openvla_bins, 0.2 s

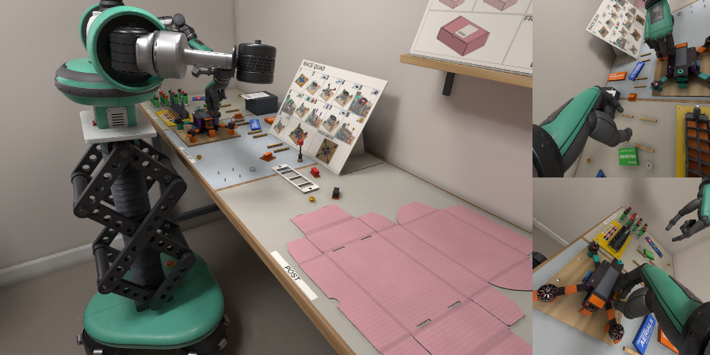R -195 -250 1330, 2 88 47, -51 -40 76, 6, tips 14 35 124, 24 59 125, 6 55 124, -10 41 57, -22 42 51. L -270 -452 1517, 1 88 47, -92 -17 35, 21, tips 15 -22 125, 15 -72 125, 6 -43 74, -10 -40 66, -22 -39 60. Base. Camera 494, -1 -88 -47

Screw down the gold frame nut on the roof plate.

128 129 128 127 184 159 0 128 128 128 128 128 128 128 128 128 127 129 127 128 128 128 128 128 128 128 128 128 57 128 128 128 128 128 128 128 128 128 128 128 128 128 128 128 128 128 128
